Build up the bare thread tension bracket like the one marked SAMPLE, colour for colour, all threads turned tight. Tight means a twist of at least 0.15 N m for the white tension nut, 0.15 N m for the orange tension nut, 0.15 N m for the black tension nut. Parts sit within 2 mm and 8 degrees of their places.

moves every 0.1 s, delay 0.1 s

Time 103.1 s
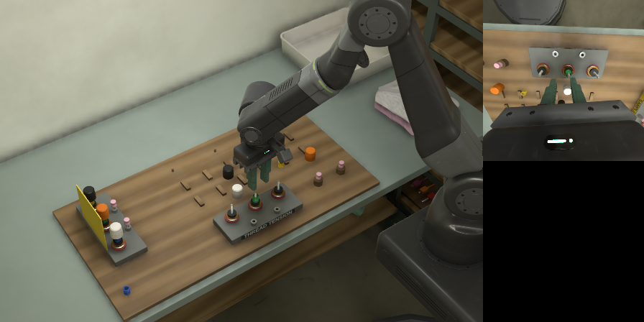C545 R509800544500600500418500443027e558667517

R512502525500529500500
R512505525500529500500
R511507525500528500500
R511509524500528500500
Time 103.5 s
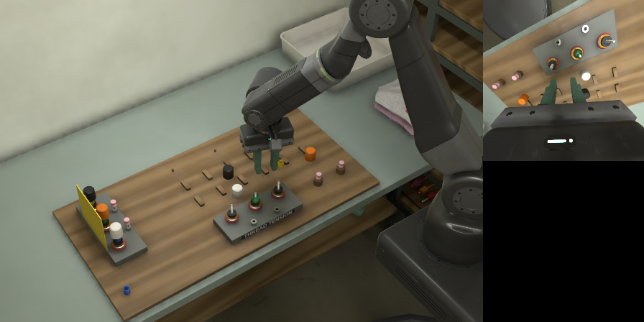C545 R514802556500600499401500489027e558668524

R511509523501528500500
R510509523501528500500
R511510524500529500500
R511510524500529500500
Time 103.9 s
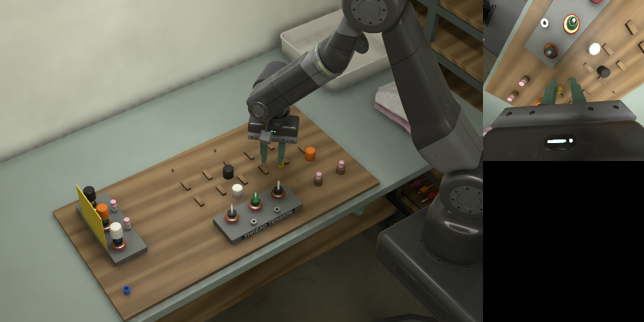C545 R517806565500600500404500526027e556671531

R510509523500527500500
R509509519500523500500
R507509515501518500500
R505511509501510500500
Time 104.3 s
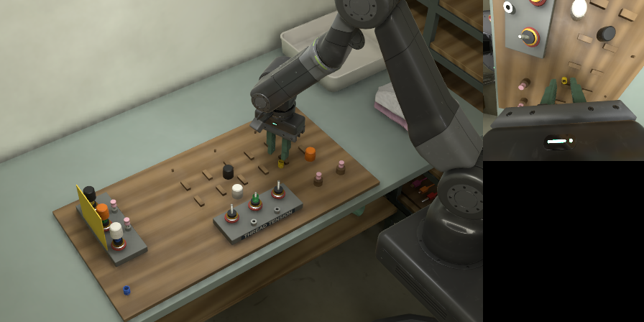C545 R521810575500600499421500561027e555675537

R504511505500504500500
R502507502
R501503500
hold
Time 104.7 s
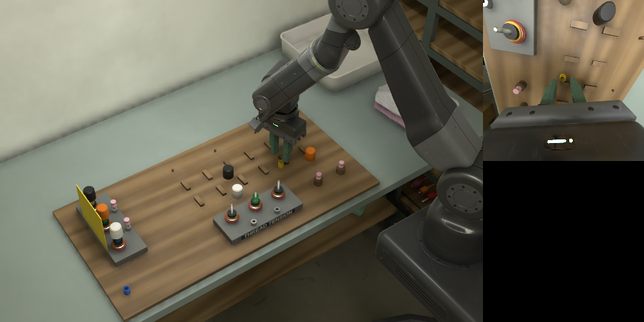C545 R522814577500600500425500566027e553677540

hold
hold
R502507500
R503514499
R502515499
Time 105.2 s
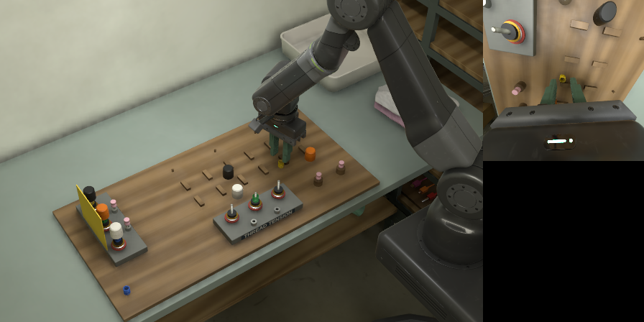C545 R522817577500600500425500566027e551679541

R501512499
R501508499
R501505499
hold
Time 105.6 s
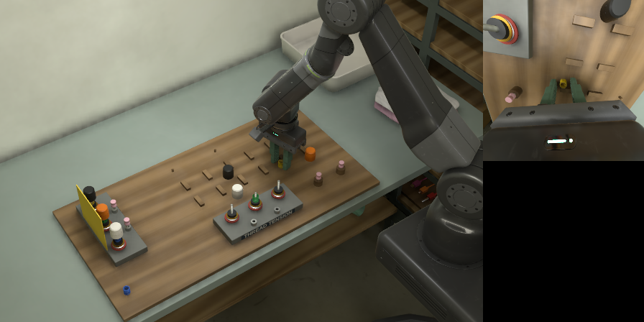C545 R522822576500600500425500566027e549681542

hold
R501499500500500500485
hold
hold
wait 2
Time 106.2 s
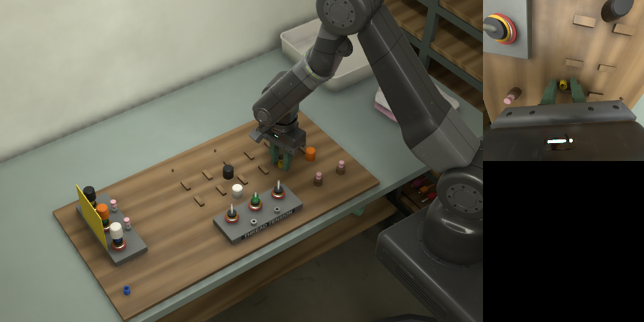C545 R522822576500600500425500566014e548681542

hold
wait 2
R501489499500496500500
R501479496500492500500
R500472488500488500500
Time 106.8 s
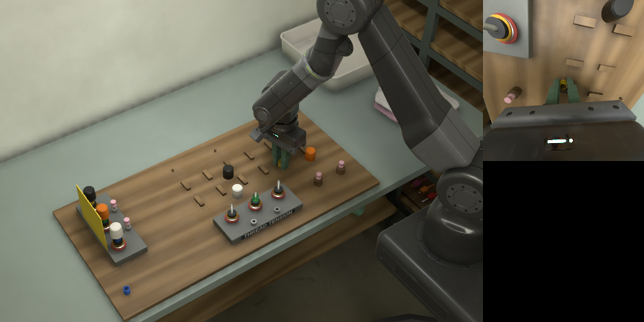C545 R522818576500600500421500561014e551678540

R499470479500485500500
R498473472500484501500
R498478467500483500500
R497482465500483500500
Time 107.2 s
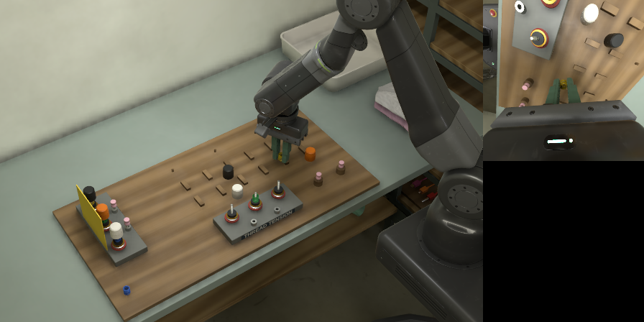C545 R521806564500600500409500540014e558670530

R497485464500484500500
R498488468500486500500
R498492473500489500500
R499498481499494500500
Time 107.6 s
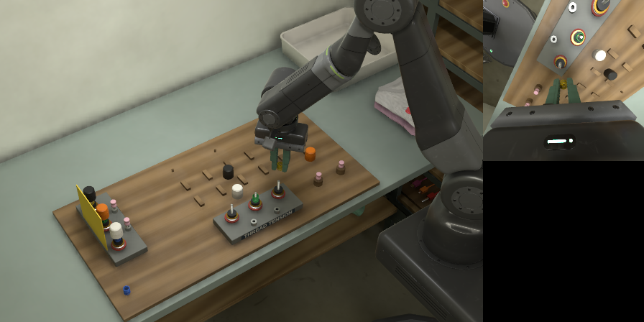C545 R520801552500600501402500522014e562666520

R499503489499497500500
R500504495
R501503498
hold
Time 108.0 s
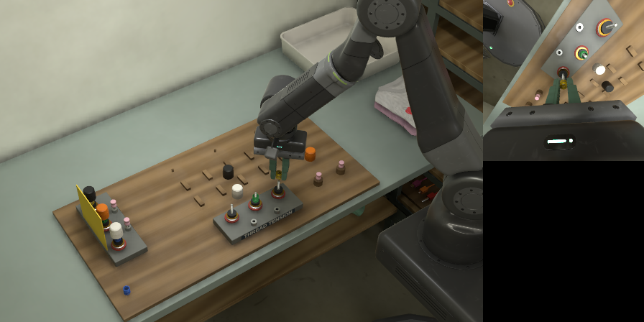C545 R520802547500600500402500517014e561666519

hold
hold
R501501500
R501503499
R501505499
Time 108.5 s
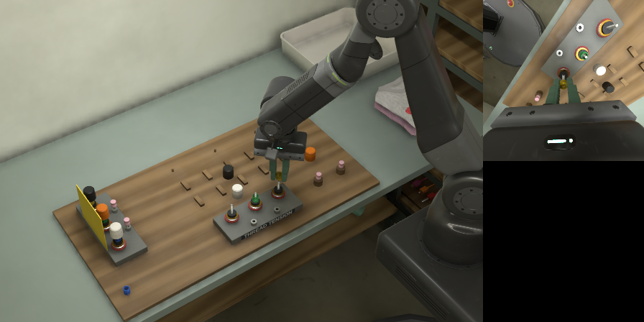C545 R520803547500600500402500518014e560666519

R500506500
R500511500
R501516500
R502515500
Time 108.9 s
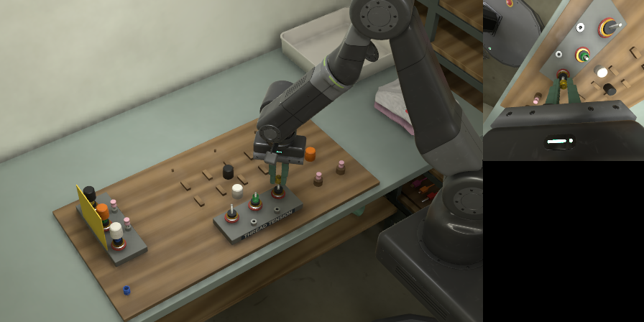C545 R519809547500600500402500518014e556669520

R501509500500500500509
R501504500
hold
hold
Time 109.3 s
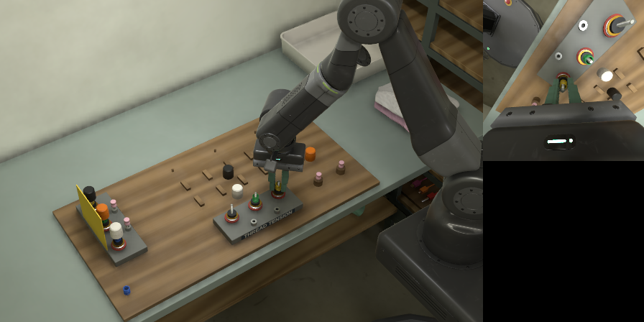C545 R519811547500600500402500518023e553671521

hold
hold
R501487500
R499475498
R489471490500496501500
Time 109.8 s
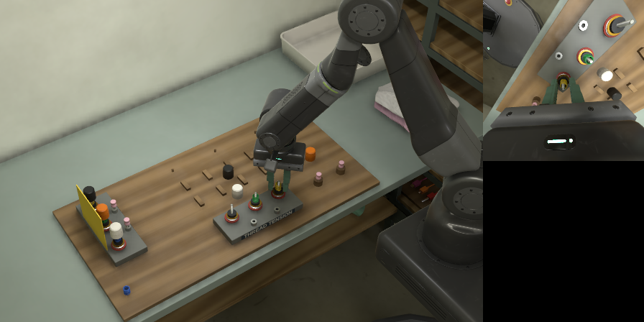C545 R519808547500600500402500518023e558668519

R477475481500492500504
R467486474500490500500
R462497470500490500500
R460503469500489500500
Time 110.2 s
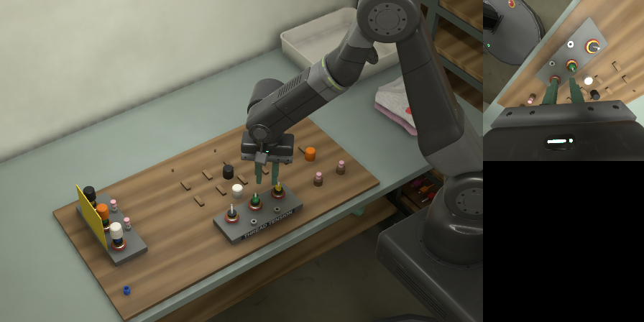C545 R508800538500600500400500506027e557668512

R460504469500489500500
R461504469500490501500
R461504469499490501500
R461504469499489500500
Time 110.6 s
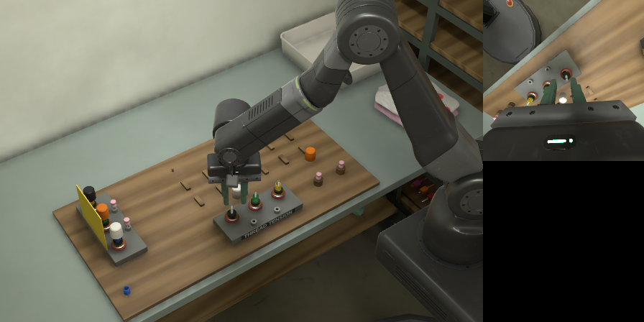C545 R490801524500600501401500490027e547674505

R461504469500489500500
R461504469500489501500
R461504469500490501500
R461504469499490501500
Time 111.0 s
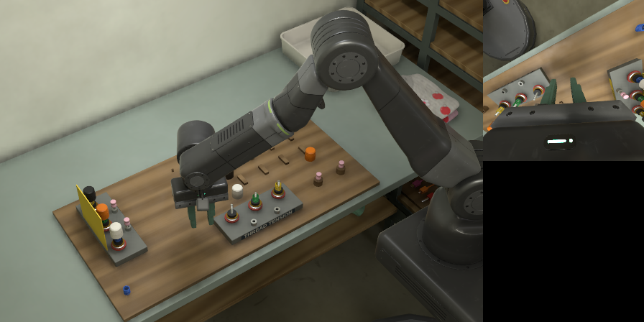C545 R473804510500600500404500473027e538682498

R461504469499489500500
R461503470500489500500
R460503469500490501500
R460504469500490501500
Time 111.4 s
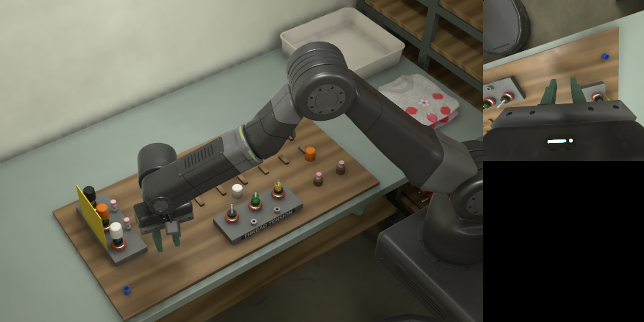C545 R455805496501600500409501458027e528694490

R462506470500490501500
R469511475499491501500
R477514482499493500500
R487514490500496500500
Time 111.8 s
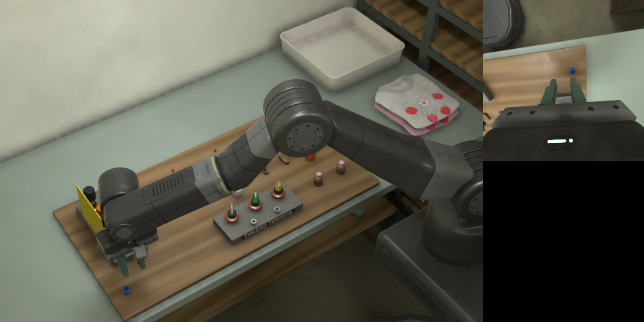C545 R439810484500600500416500446027e520708484

R495512495
R500508499
R501504500
hold
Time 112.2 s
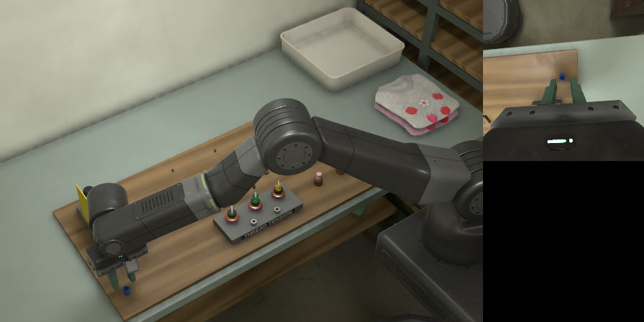C545 R437814482501600500417501444027e518711483

hold
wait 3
R501498501
hold
hold
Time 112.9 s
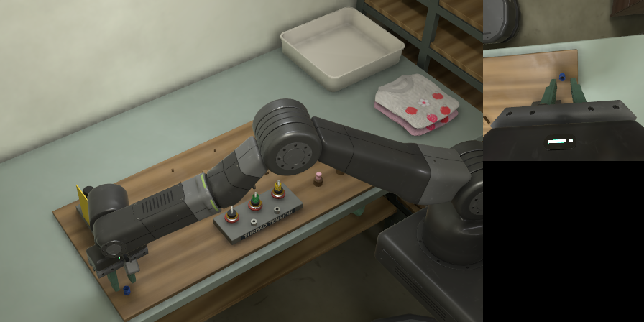C545 R437814482500600500417500444027e518711484

hold
R503505501
R504511501
R503515501
R501514501
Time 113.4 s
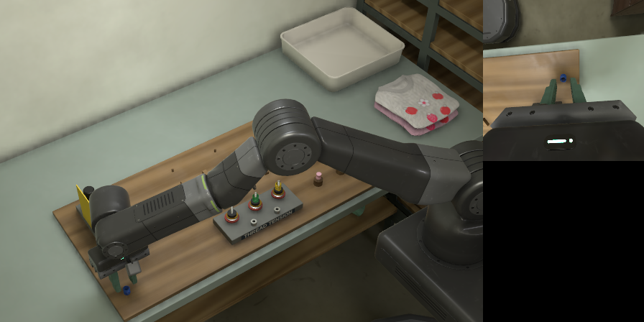C545 R438818483500600500417500444027e518713483

R501510500
R501505500
R501502500
hold
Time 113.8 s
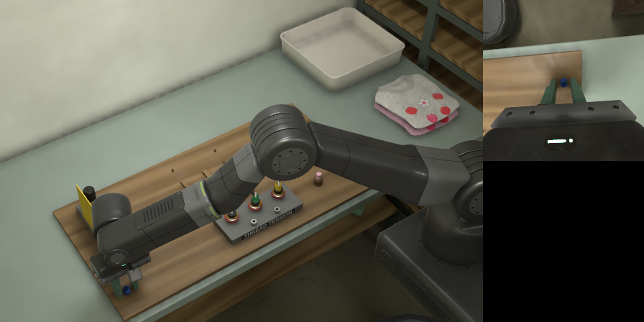C545 R438822483500600500417500444027e517715483

hold
R501498500500500500485
hold
hold
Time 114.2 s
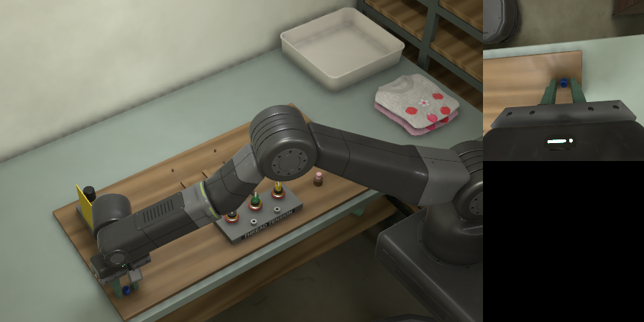C545 R438822483500600500417500444027e517715483

hold
hold
hold
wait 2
R503488502
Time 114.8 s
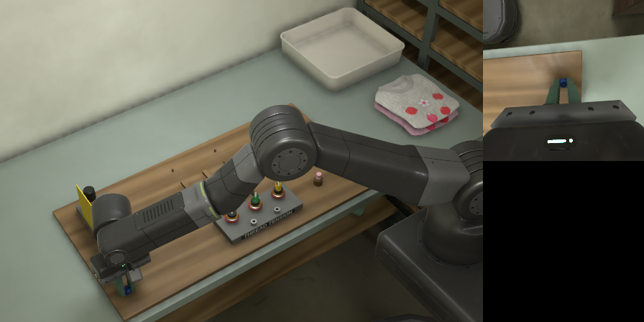C545 R438822483500600500417500444014e517715483

R507477505
R517471513
R527473521
R534478527
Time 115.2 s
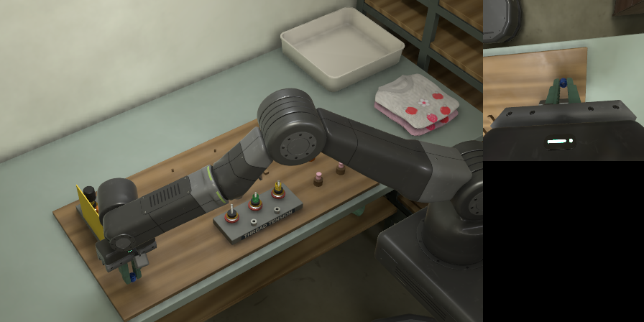C545 R446810490500600500417500444014e523703487

R537484530
R537488531500500500500
R537491531
R538492530
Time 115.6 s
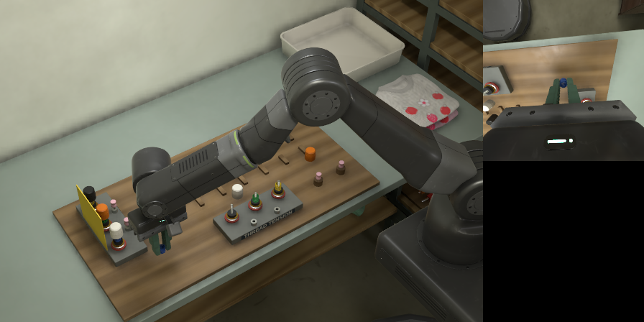C545 R462806503500600500417500444014e532689494

R539491531
R539491531
R538492531
R538492531
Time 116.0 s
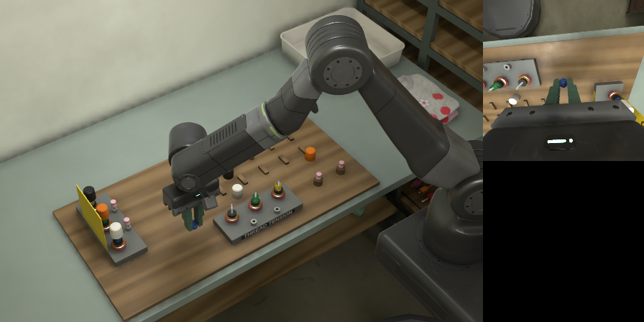C545 R478802517500600500417500444014e541679502

R537492530
R532494526
R526497521
R518502514
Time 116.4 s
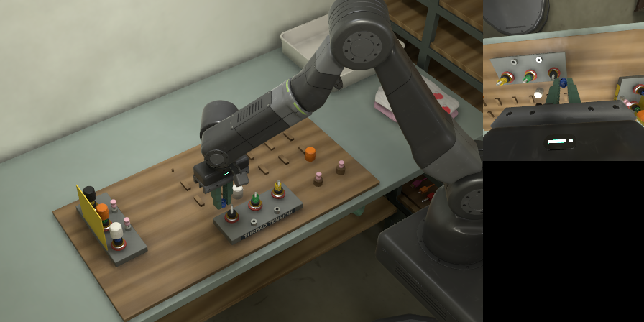C545 R490800527500600500417500444014e549672508

R511505507
R505505503
R502503501
hold
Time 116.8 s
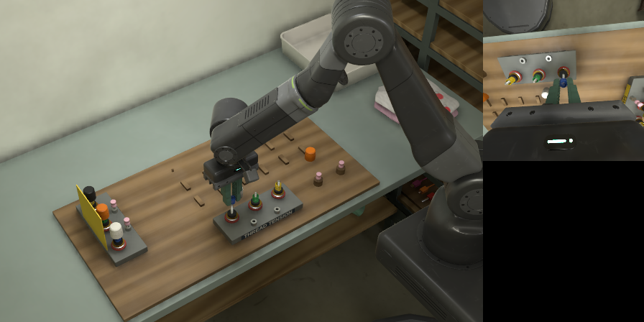C545 R493802529500600500417500444014e549673509

hold
hold
R501501500
R500503501
R500504501
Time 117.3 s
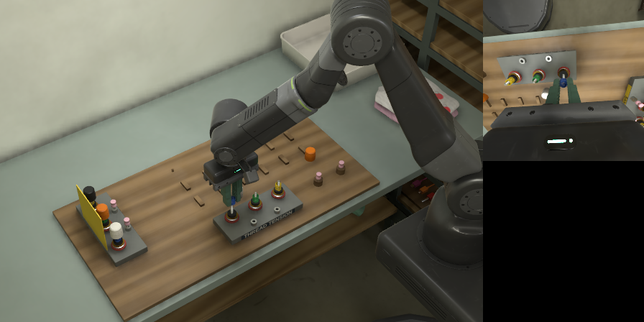C545 R493804529500600500417500444014e548673509

R501506500
R502512500
R501516500
R501514500
